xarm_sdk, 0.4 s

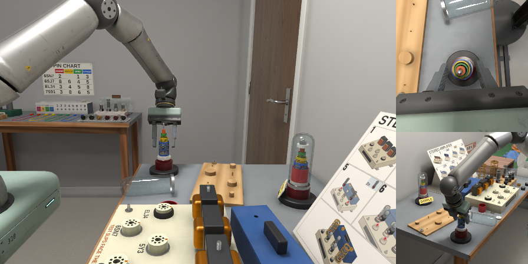R 386 383 902, 0 -47 -88, -100 0 0, 51. Camera 458 -465 1125, 5 98 -21, 100 -4 2
arm.set_servo_cartesian([385.5, 382.9, 902.3, 179.8, -28.1, -89.8])
arm.set_gripper_position(395)

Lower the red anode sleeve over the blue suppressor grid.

arm.set_servo_cartesian([388.8, 352.1, 950.2, 179.8, -28.1, -89.8])
arm.set_gripper_position(472)
